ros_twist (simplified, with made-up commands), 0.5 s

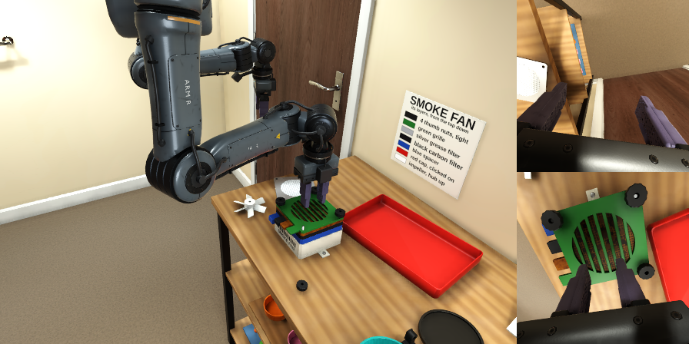R 311 -143 943, 0 0 -100, 96 27 0, 36. L 240 314 991, 0 0 -100, 0 100 0, 94. Base. Camera 89 -836 1482, 10 84 -54, 99 -12 0

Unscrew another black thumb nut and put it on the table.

right_twist: {linear: {x: 0.060, y: 0.167, z: -0.024}, angular: {x: 0.00, y: -0.01, z: -2.06}}
right_gripper: {position: 0.036}
left_twist: {linear: {x: 0.000, y: 0.000, z: 0.000}, angular: {x: 0.00, y: 0.00, z: 0.00}}
left_gripper: {position: 0.094}
cmd_vel: {linear: {x: 0.000, y: 0.000}, angular: {z: 0.000}}
